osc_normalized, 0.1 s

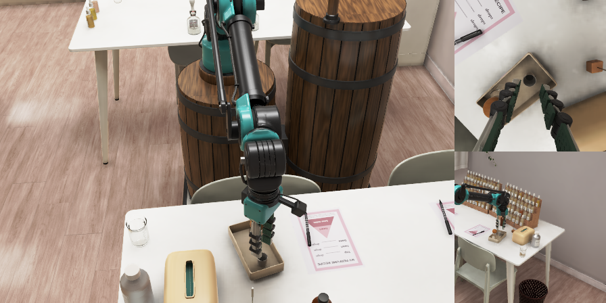R 144 823 786, 0 0 -100, 59 81 1, 34. Camera 217 1539 1655, 0 -77 -64, -100 2 -3

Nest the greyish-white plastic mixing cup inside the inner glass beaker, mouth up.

[-0.002, 0.002, -0.050, 0.000, 0.000, 0.000, 0.41]
